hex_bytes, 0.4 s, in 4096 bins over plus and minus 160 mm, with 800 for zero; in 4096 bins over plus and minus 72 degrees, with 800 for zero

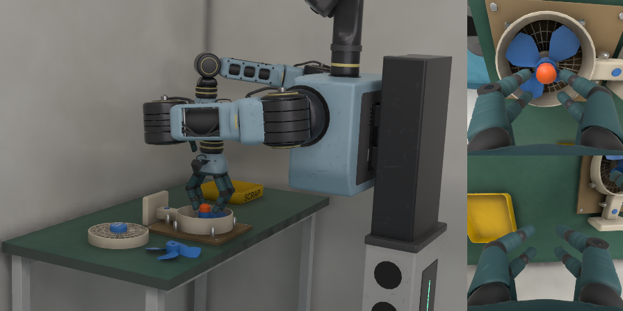R -64 356 2084, 0 100 0, -51 0 -86, 26, tips 19 -21 131, 19 21 131, -19 21 131, -19 -21 131. L -42 468 1881, -1 100 0, -90 0 43, 37, tips 19 27 131, 19 -27 131, -19 -26 131, -19 26 131. Base. Camera 532, 1 18 98, 100 -4 0

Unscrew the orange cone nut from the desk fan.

800800800800800800C438008008008008008008008008008008008008437667FA7FC7FCC79AA6800800800800800800800800800800800800800800800
